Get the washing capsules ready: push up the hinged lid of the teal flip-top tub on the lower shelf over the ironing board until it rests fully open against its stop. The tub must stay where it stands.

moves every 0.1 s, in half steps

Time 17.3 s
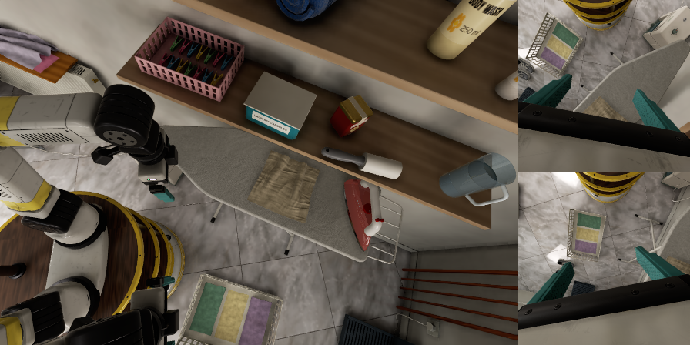C568 R468655227500600500488500599110e386613206 L458655304500600500488500599110e374613305

R498498500500500500460 L498498500500500500470
R503498505500498498460 L500498502500500498500
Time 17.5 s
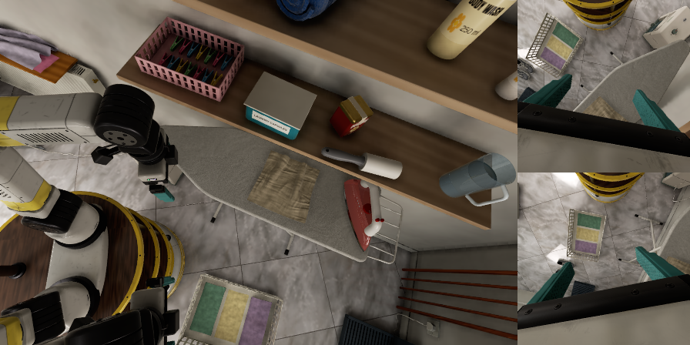C568 R468655228500600500488500599110e386613206 L458655304500600500488500599110e374613305

R509500514503496495460 L503500505501498494500
R522500529508494489500 L511500508504496491500
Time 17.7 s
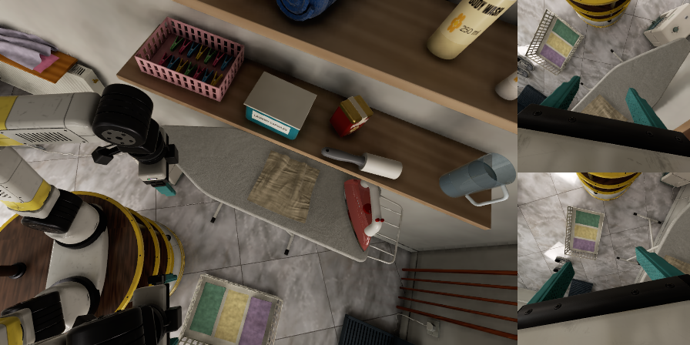C568 R470655230503600502486499599102e387613206 L459655305503600501487500599080e373613305

R538498545512488484500 L519498514507496485500
R551498558514484481460 L526496520509494477500
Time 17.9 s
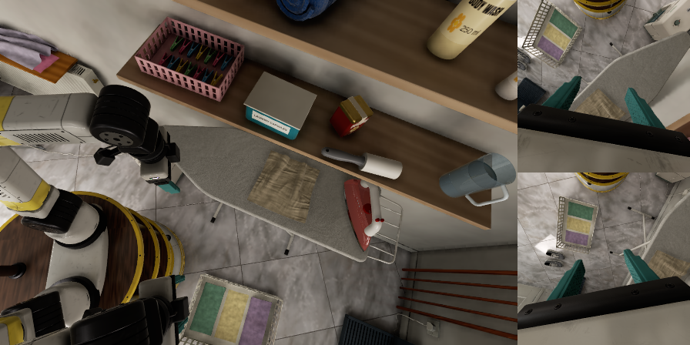C568 R475655235509599507480495598060e388613207 L462655307509600504485497599080e372613305

R557496569517482477460 L532496525510492473500
R561496572519482475460 L533496527510492471500
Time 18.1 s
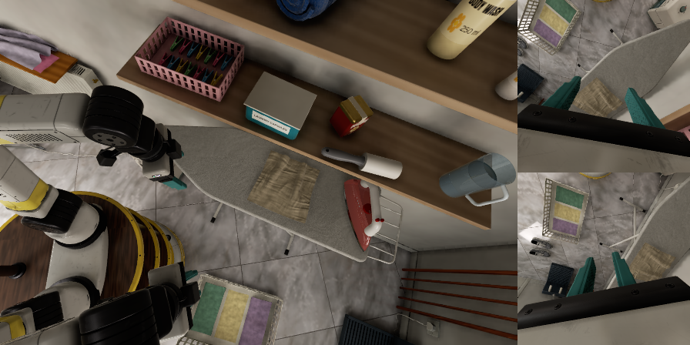C568 R482655243516598514473491596021e389614208 L466655310519598508481495598080e369612306

R562498572520482474469 L535496528510492471500
R563496570520482474500 L535494528510490471500
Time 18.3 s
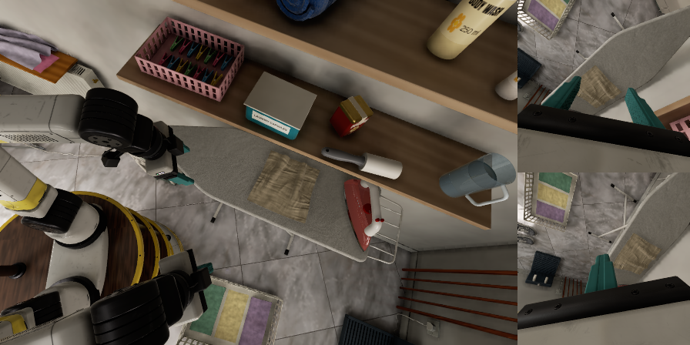C568 R489654251524594522465487593000e391614209 L470654313529595512478494597080e366612306

R562496572520482474500 L535494528510490470500
R562496572520482474500 L535496528512492470500
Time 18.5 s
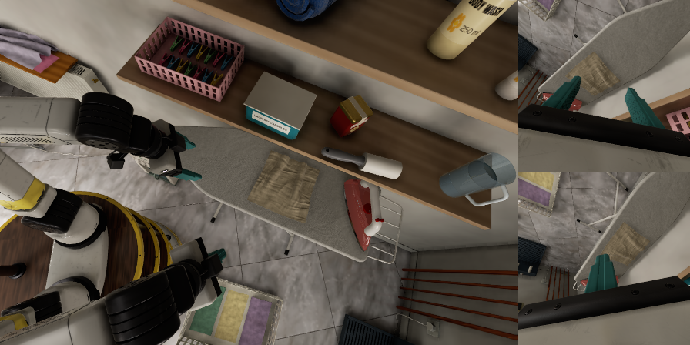C568 R494654257529591529460484590000e393615210 L473654315536592516474493596080e363612307

R561494572520482474500 L535494528512492472500
R561494572520480474500 L535492526510492471500
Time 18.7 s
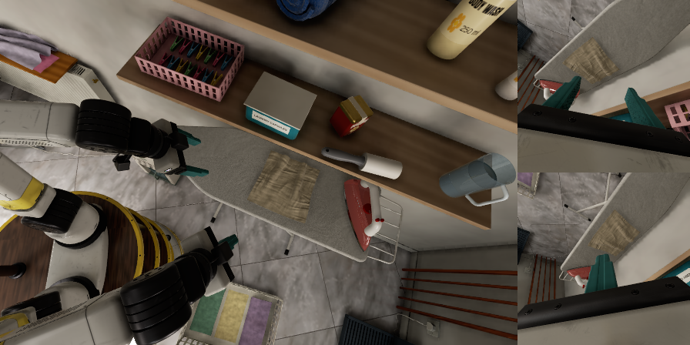C568 R501654265535586537452482586000e396615211 L478654319545587522471492595080e360612307

R561494572520480474500 L533492527510490470500
R561494572520482474500 L533492527510490470500
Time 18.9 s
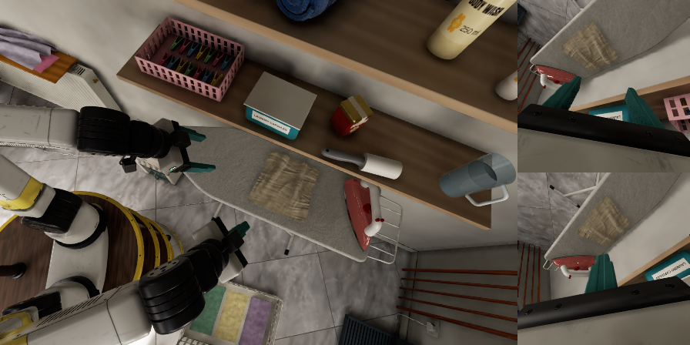C568 R508653273540579546444481581000e400617211 L482653322553580527466492594080e358612307

R559492572520482474500 L533492527512492472500
R559492572520482474500 L533492527512492472500
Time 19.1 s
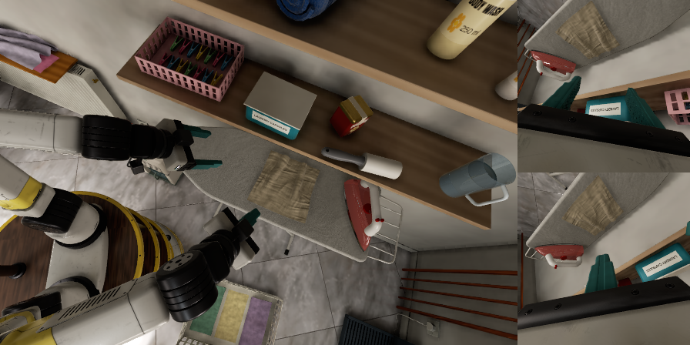C568 R516652283544570556435482574000e404618212 L487652326562571533461491592080e356612307

R559492570520482474500 L533492527510492471500
R559492572519482475500 L531492527510492471500
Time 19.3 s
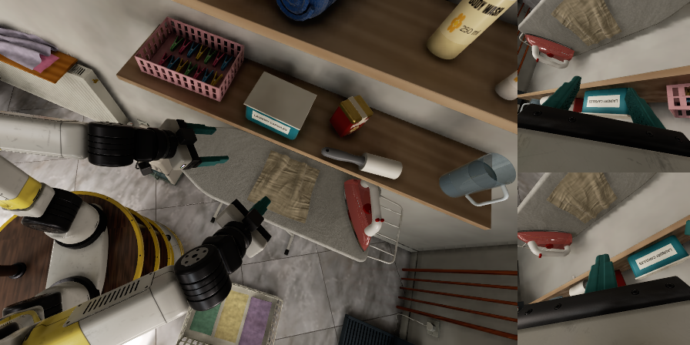C568 R523652291546562564428483568000e409621213 L491651329568563537457492590080e356612307

R559492570517482475500 L531490527512490470500
R557492571520480474500 L531490527512490470500
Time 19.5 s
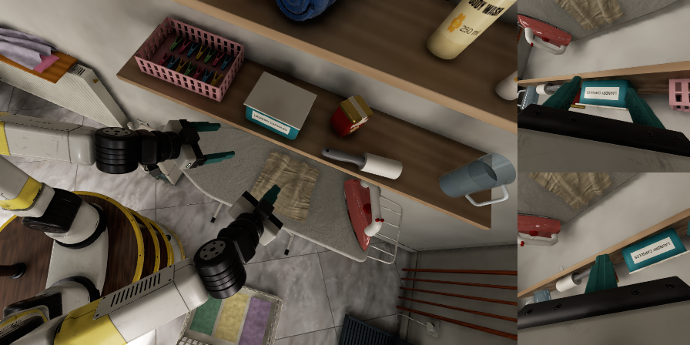C568 R529651299546553571422486561000e416624215 L494650332573553543453493588080e356612307

R557492571520480474500 L531490527510492471500
R557492569520482474500 L529490527510492471500
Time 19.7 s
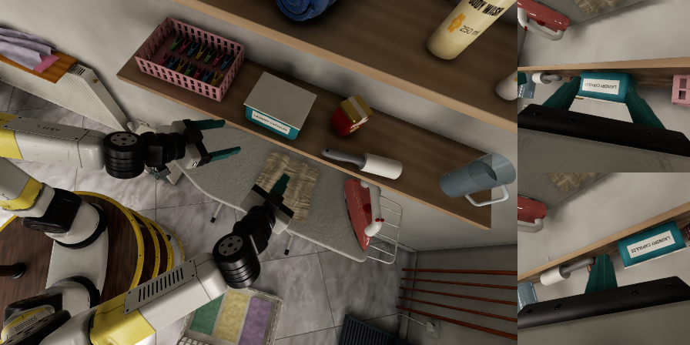C568 R536650307545544578417489554000e424630216 L498650335577543547450495587080e357612307

R555490569520482474500 L529490527510490471500
R552490564519482475500 L528490524510492473500
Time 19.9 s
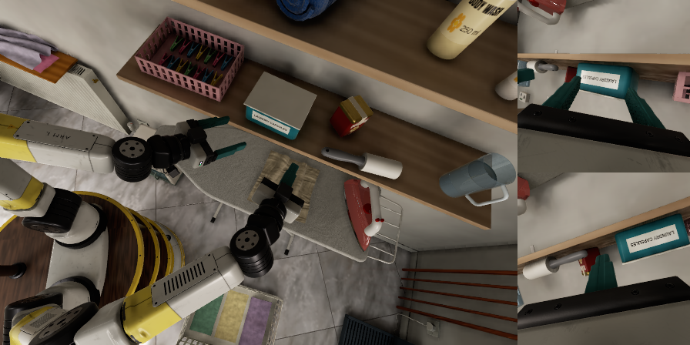C568 R542649315543534584412494548000e432637218 L502649338579534551447497585080e359612307

R547492559519484477500 L525490519509494475500
R535494546514488482500 L515490515508494481500
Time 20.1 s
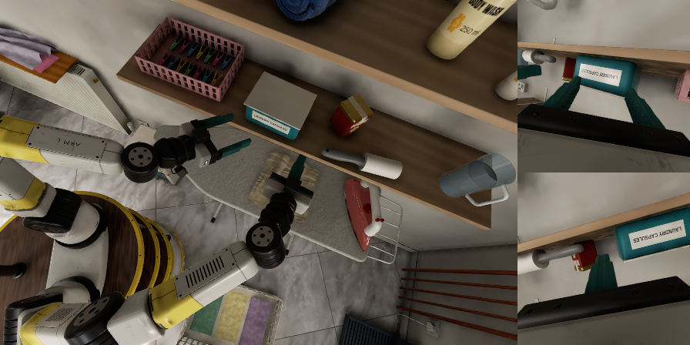C568 R547649321541525588410498542000e440645221 L504648340581525554445499583080e362612307

R522494529509492488500 L509494508505496487500
R509494516506496493500 L502494502
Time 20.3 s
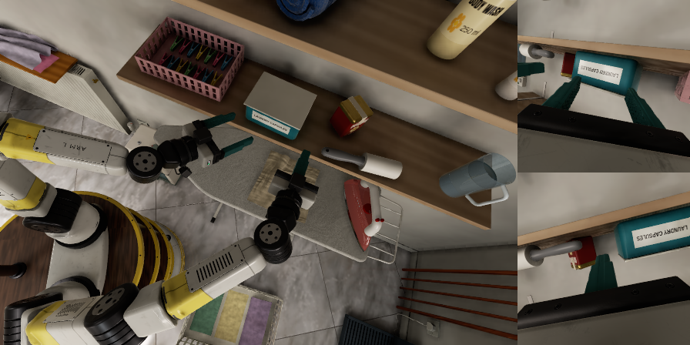C568 R550649324539522589408500540000e444651225 L505648341581521555444500583080e364612307

hold
R496498499 L498496500
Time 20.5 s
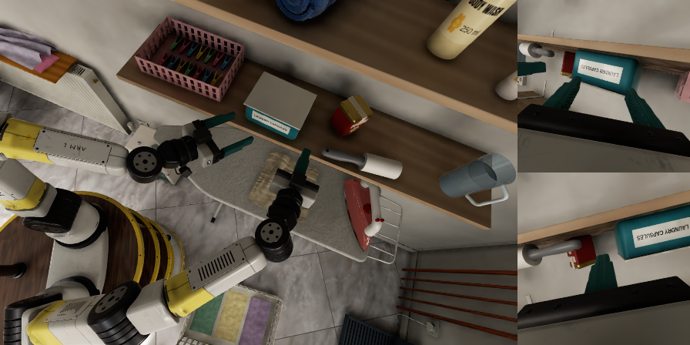C568 R550648324539521590408500540000e445652226 L505648341581521555444500583080e364612307

L498498500
hold
hold
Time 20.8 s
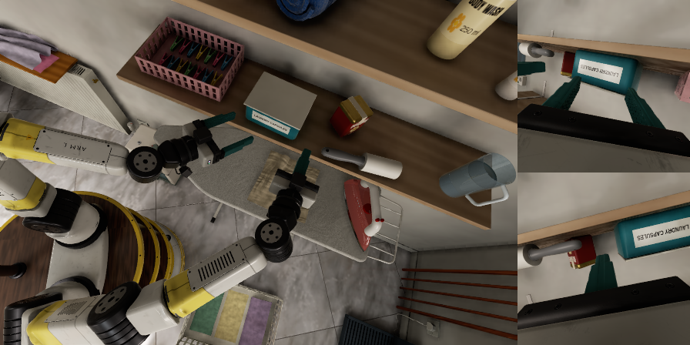C568 R550648324539521590408500540000e445652226 L505648341581521555444500583080e364612307

R494498499
R492498498 L494498499
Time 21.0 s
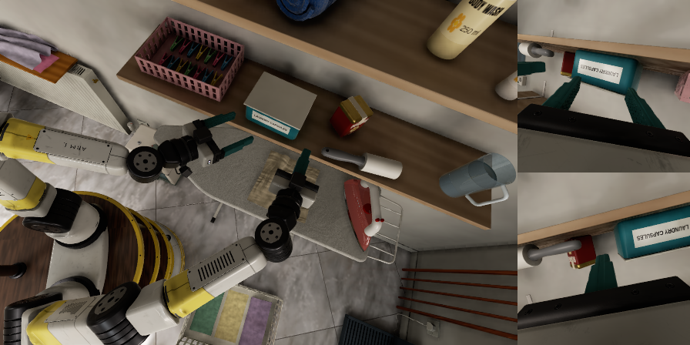C568 R550649324539521590408500540000e445652226 L505648341581521555444500583080e364612307

R493498496
hold
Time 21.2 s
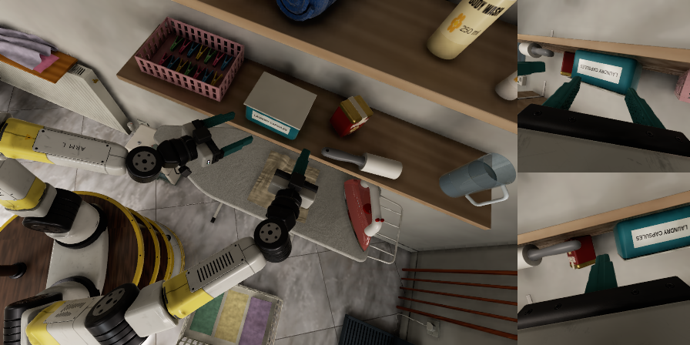C568 R549649324539521590408500540000e444652225 L505648341581521555444500583080e364612307

hold
hold
R500502520507502495500 L504500519506498493500
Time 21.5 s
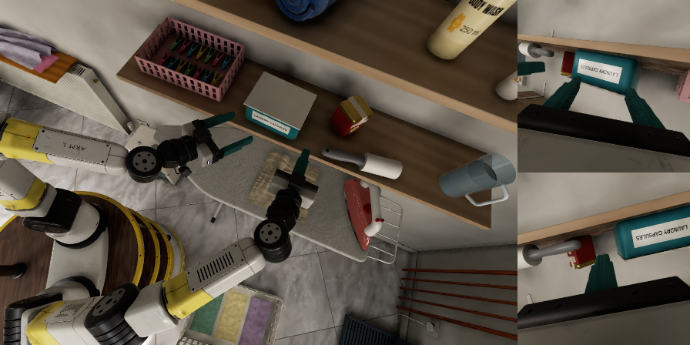C568 R549649324539521590408500540000e444652225 L505648341581521555444500583080e364612307

R501506543516506493500 L512500539509496488500
R502512560518508492500 L520504551511496486500
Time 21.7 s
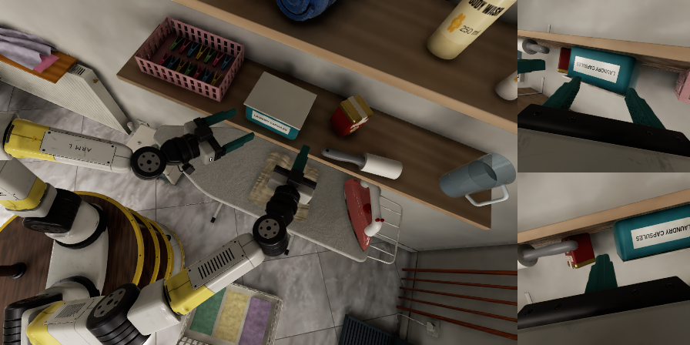C568 R550649329541515590409500542000e445653225 L507648345581516557443500582080e366612308

R499508561518508492500 L523504554511496486500
R504502558516506493500 L526502550509496488500
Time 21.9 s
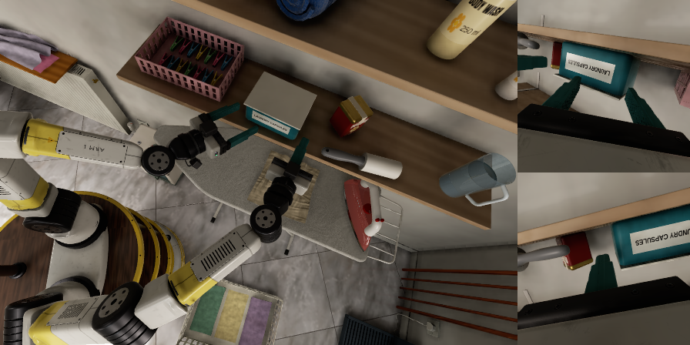C568 R550650336544507589410500545000e447655226 L510649351581509558441500581080e371613308

R510498551514506493500 L525496544508496489500
R510496539 L520494533506498493500
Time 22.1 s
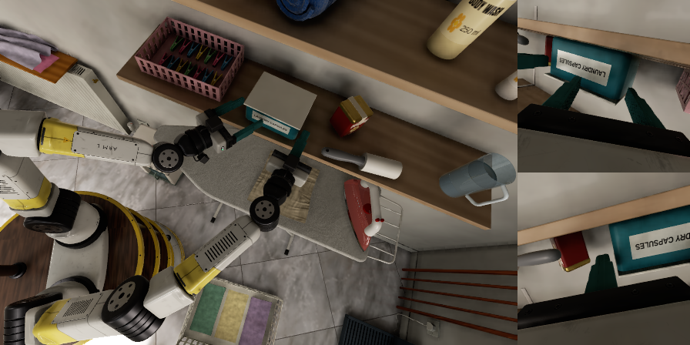C568 R552651342546502589411500546000e449659230 L513648357580504560440500580080e375614309

R503496523 L512496521
R491496512502500498500 L511496504
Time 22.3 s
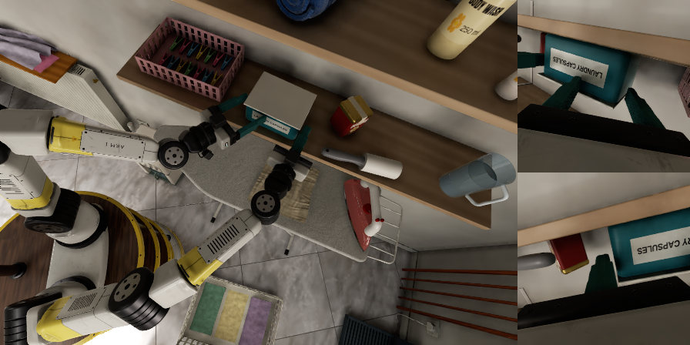C568 R553650345547501588412500547000e449661234 L515648359580503560440500580080e377614310

R484500509 L514498491
R480504506 L515500485
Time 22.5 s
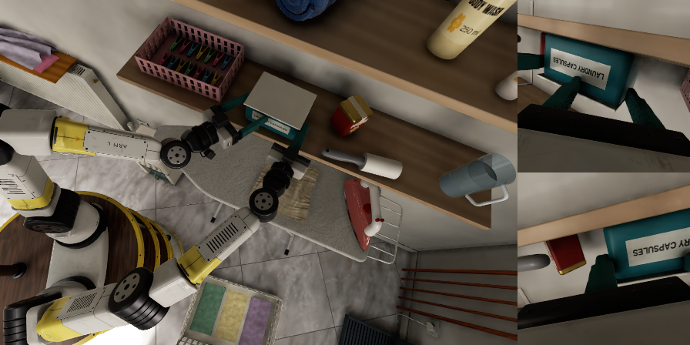C568 R552650346547500588412500547000e449661233 L516648359580503560440500580080e379615310

R476508509 L516502483500500498500
R472512515 L519502477497502493500
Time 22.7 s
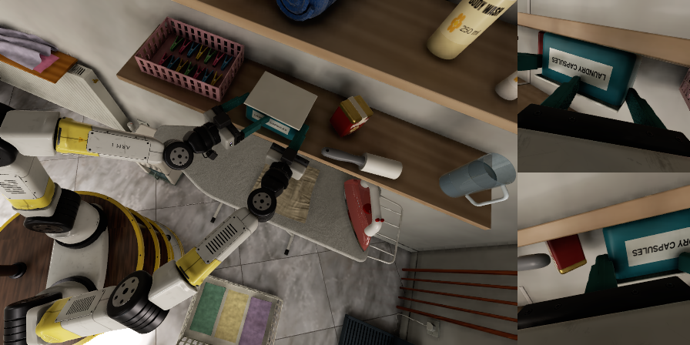C568 R551650345549499587413500549000e449661231 L517648359578502562438500578083e381615309

R469514520 L520502474492506488500
R467516522 L522500474488506479500
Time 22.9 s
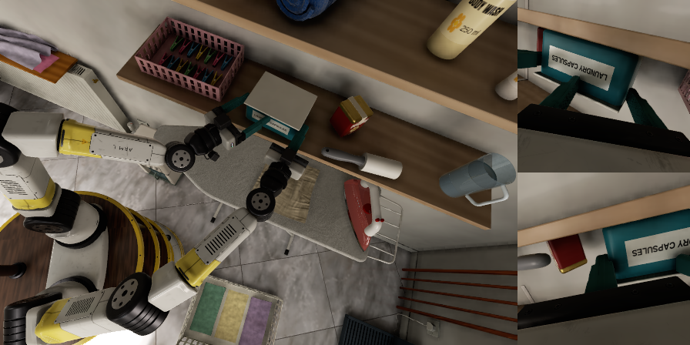C568 R551650345549499587413500549000e449660230 L517648359578500563437504578084e382616309

R466518524 L522498474485508472500
R466520526 L522492474481510465504
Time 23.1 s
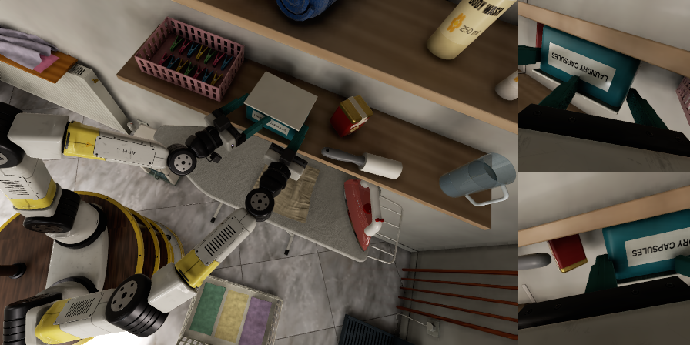C568 R551650345550499587413500550000e449660230 L517648359577496564437508577086e383616310

R466520528 L522488474474512458500
L522482474473512453490
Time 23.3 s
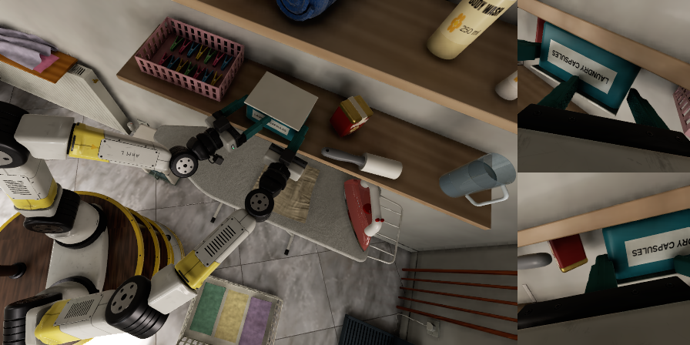C568 R551650345550498587413500550000e449660229 L517649359576492564437516576088e385617310

L520476474471514451492
L520478472479514465500
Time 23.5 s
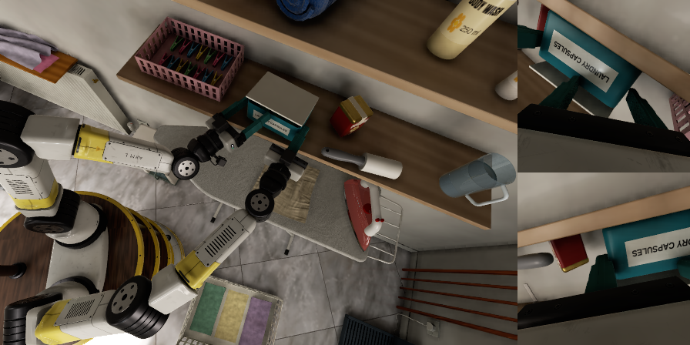C568 R551651344551498586414500551000e450661229 L517648360575487564440526576085e386617310

L523484470486512479500
hold
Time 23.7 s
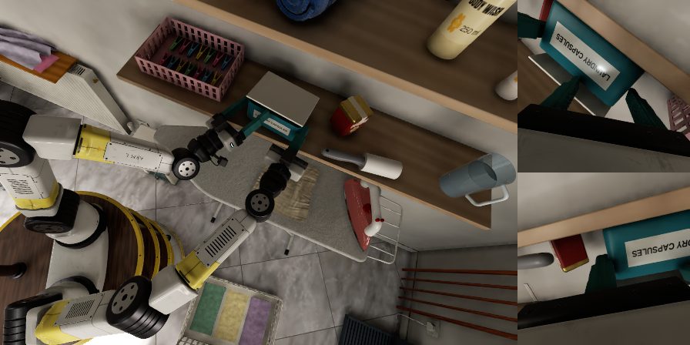C568 R551651344551498586414500551000e450661229 L516647360575484564442533575083e387617311

hold
hold
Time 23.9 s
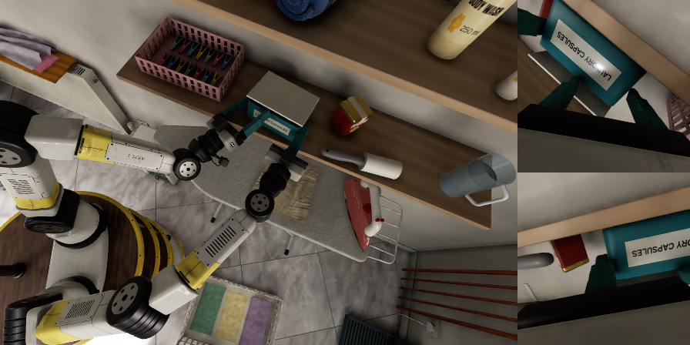C568 R551651344551498586414500551000e450661229 L517647360574484565443536574086e387618311

hold
hold
L523492468495512493504
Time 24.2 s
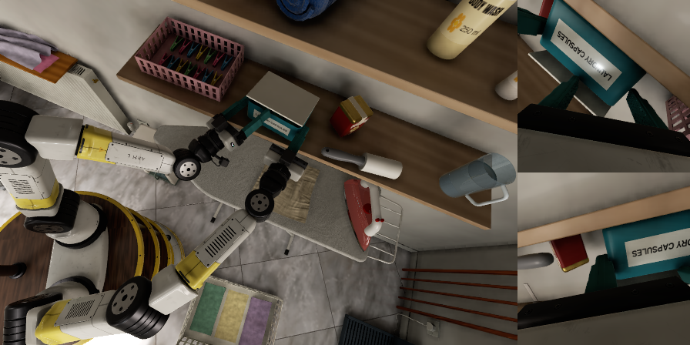C568 R551651344551498586414500551000e450661229 L517647360574483565443536574086e388618311

hold
hold
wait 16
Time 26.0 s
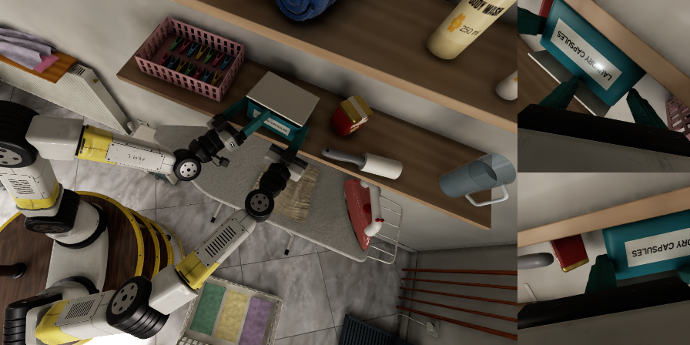C568 R551651344551498586414500551000e450661229 L517647360574483565443537574086e388618311

R472512525 L511492476
R484504517 L499492484
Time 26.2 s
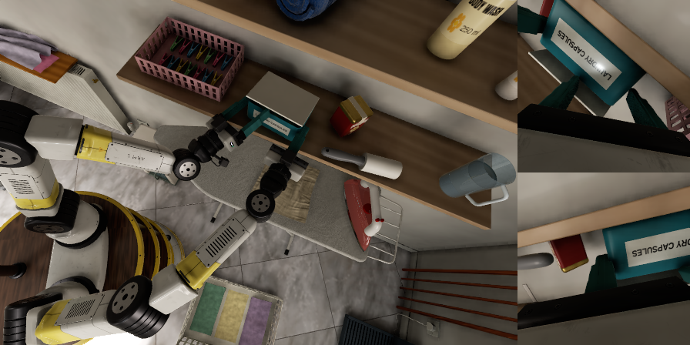C568 R551651344549498587413500549000e450661229 L516647360574483565444538574084e387618311

R496496511 L487490493
R505486503 L479486502
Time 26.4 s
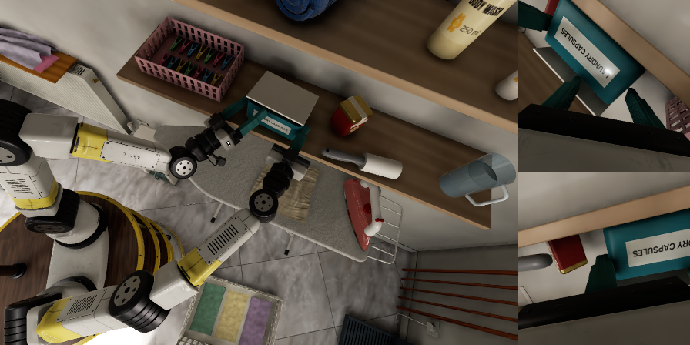C568 R552650346547499588412500547000e450661232 L515646360577483562447539576080e385617311

R507468487498502500500 L487478512500508500500
R503454476498508500500 L498472518500508500500
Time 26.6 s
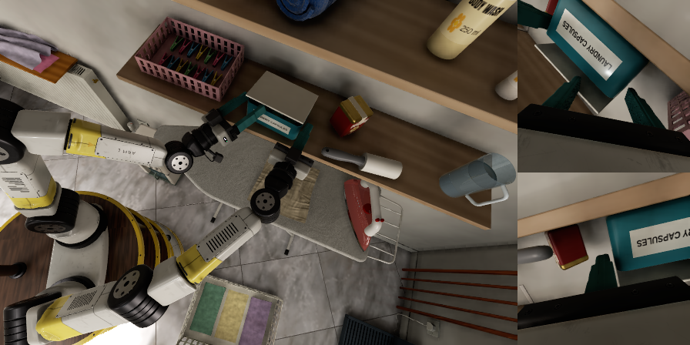C568 R553646344549500587413500549000e449661234 L514644362578483560450539577080e382616311

R490452481 L503466515500506500500
R475458493500502500500 L504460511
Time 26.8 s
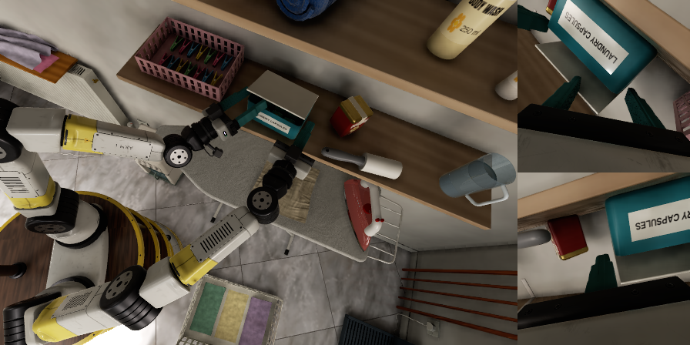C568 R552641343550500587413500550000e447657234 L515640363579483558451539578080e381616312

R465474501 L508456512
R460490506 L516454512
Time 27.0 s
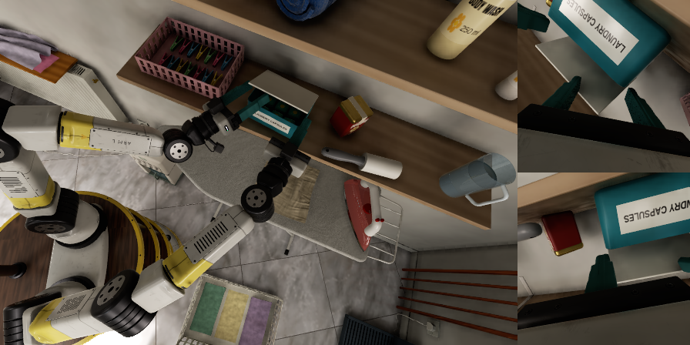C568 R548639343550500586414500550000e445654232 L516635365579483558451539578080e380616312

R463504511 L529458508
R469512510 L540462502
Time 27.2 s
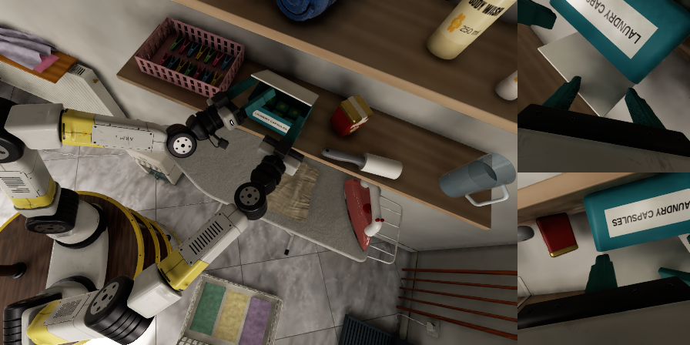C568 R545640345550500586414500550000e444652229 L520631366579483559451539578080e382616312

R480516506 L545466499
R490516500 L544468497
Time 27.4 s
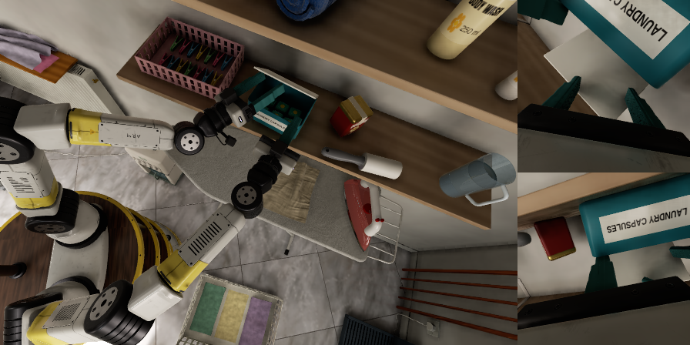C568 R543642345550500586414500550000e444651227 L526628366579483559451539578080e385617312

R494510499 L533466501
L521460508
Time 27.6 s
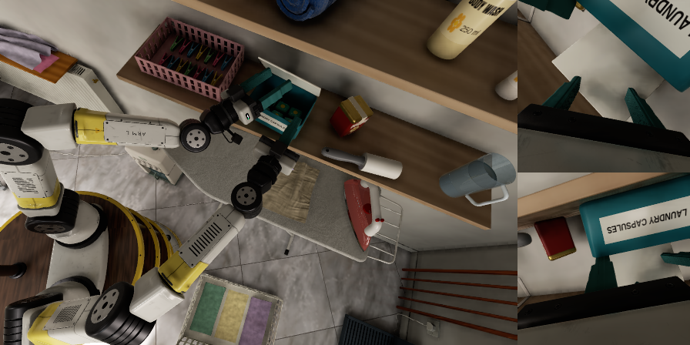C568 R543642345551499586414500551000e444652226 L529625366579483559451539578080e389618312

L512458519
L511458527
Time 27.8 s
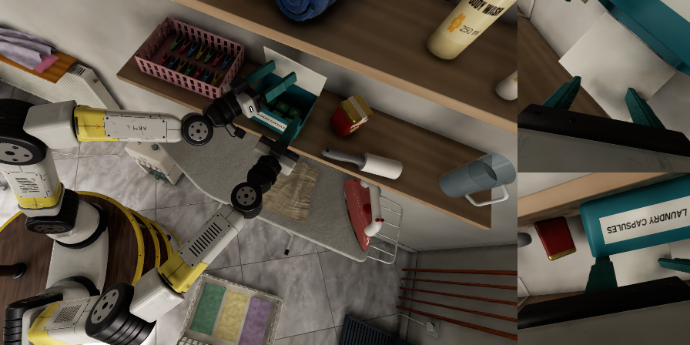C568 R543642345551499586414500551000e445652226 L531620369579483559451539578080e390619313

L513460533
L517464536
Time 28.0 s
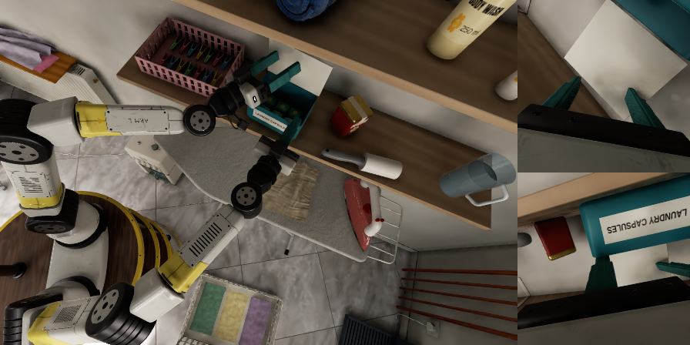C568 R543642345551499586414500551000e445652226 L533615373579483559451539578080e392620313

L516474532
L511482525
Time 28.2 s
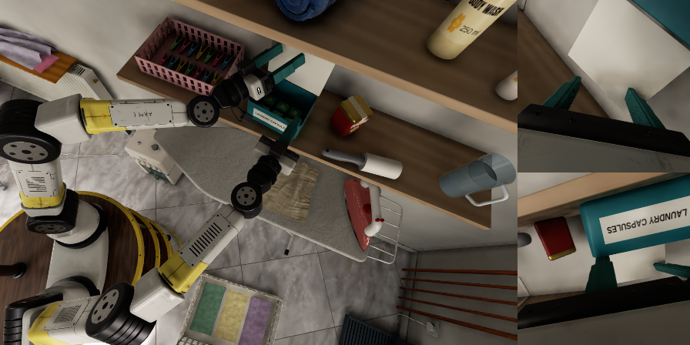C568 R543642345551499586414500551000e445652226 L535613377579483559451539578080e394621314

L507490518
L504492511
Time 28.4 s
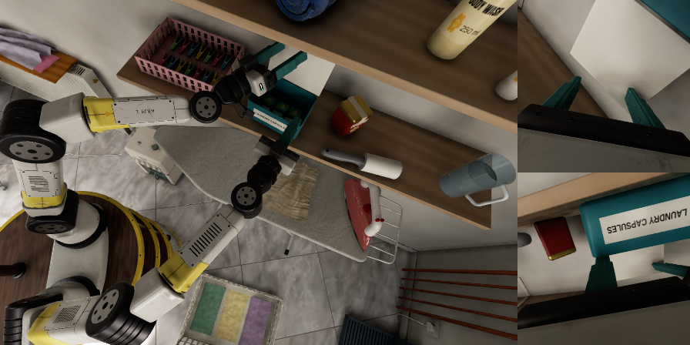C568 R543642345551499586414500551000e445652226 L536612378579483559451539578080e396622315

L501494504
hold
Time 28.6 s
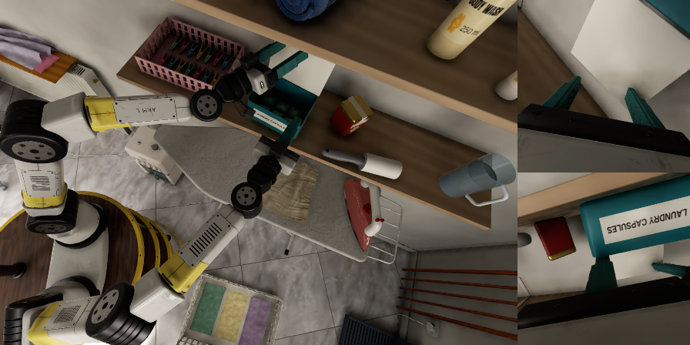C568 R543642345551499586414500551000e445652226 L536612379579483559451539578080e396622315

hold
L499498504500502500500
L502498509500504500500
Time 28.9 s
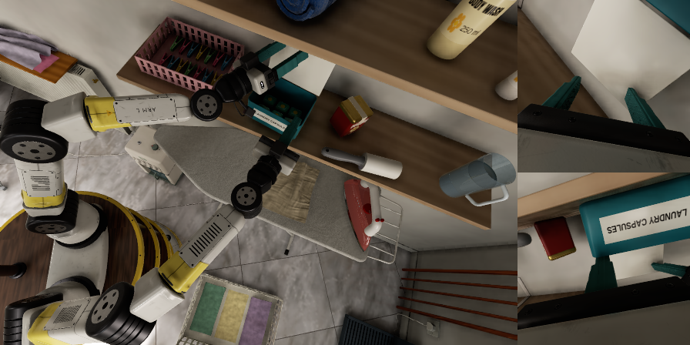C568 R543642345551499586414500551000e445652226 L536612379580483558451539578080e396622316

L504496509
L505496507500504500500
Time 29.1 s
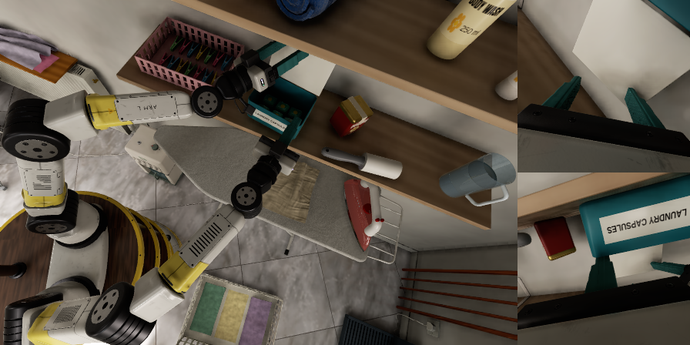C568 R543642345551499586414500551000e445652226 L537612381580483557452539579080e397623317

R496510499
hold
